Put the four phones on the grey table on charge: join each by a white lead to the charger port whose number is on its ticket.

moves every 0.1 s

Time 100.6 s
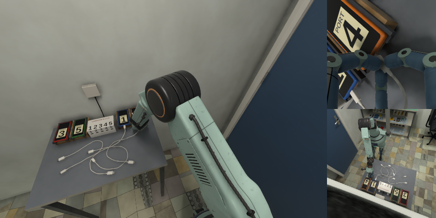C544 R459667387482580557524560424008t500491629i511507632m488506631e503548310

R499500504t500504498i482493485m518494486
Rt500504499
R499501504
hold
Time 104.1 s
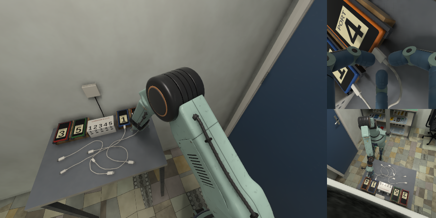C544 R459664385482580557524560424022t500482632i516510633m484510632e504545308

R502488495
R504479489
R505470482
R507470476
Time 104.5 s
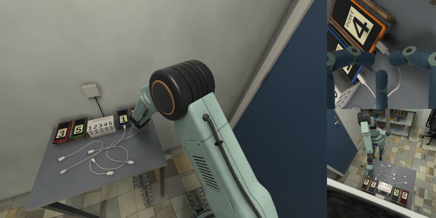C544 R461655380482580558524560424022t500481632i516509633m483510632e507538303

R509475474
R508483479
R505490486
R502497493
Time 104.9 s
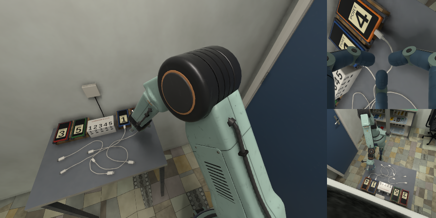C544 R464647371482580558524560424022t500481632i516509633m483510632e511530295

R500500498
hold
R500500500
hold
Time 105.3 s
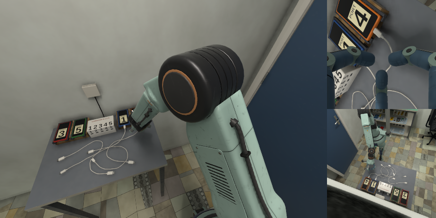C544 R464647370482580557524560424022t500481632i516509633m483510632e512529295

B500501500
B500503500
B500506500
B500508500
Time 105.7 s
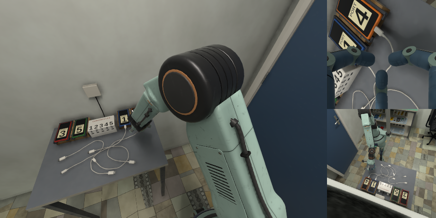C544 R464647370482580557524560424022t500481632i516509633m483510632e512529295

B500510500
B500513500
B501515499
B501517499
